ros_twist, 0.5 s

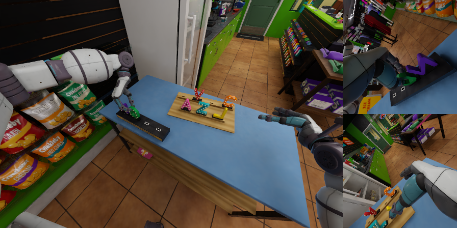R 648 -345 227, 65 66 -37, 64 -74 -20, 119, tips 21 -14 152, 30 130 154, 6 130 155. L 613 375 133, -13 -40 -91, 96 -26 -2, 14, tips 20 -38 153, 34 -72 155, 8 -73 155. Base. Head 14 49. Camera 207 19 625, 63 15 -76, 24 -97 0

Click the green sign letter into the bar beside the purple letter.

right_twist: {linear: {x: 0.000, y: 0.000, z: 0.000}, angular: {x: 0.00, y: 0.00, z: 0.00}}
right_gripper: {position: 0.119}
right_thumb: {thumb_x: 0.000, thumb_y: 0.000, thumb_z: 0.000}
right_index: {index_x: 0.000, index_y: 0.000, index_z: 0.000}
right_middle: {middle_x: 0.000, middle_y: 0.000, middle_z: 0.000}
left_twist: {linear: {x: 0.000, y: -0.001, z: 0.012}, angular: {x: 0.00, y: 0.00, z: 0.00}}
left_gripper: {position: 0.022}
left_thumb: {thumb_x: 0.000, thumb_y: 0.011, thumb_z: 0.000}
left_index: {index_x: -0.001, index_y: -0.016, index_z: 0.001}
left_middle: {middle_x: 0.000, middle_y: -0.016, middle_z: 0.001}
cmd_vel: {linear: {x: 0.000, y: 0.000}, angular: {z: 0.000}}
head: {pan: 0.00, tilt: 0.00}
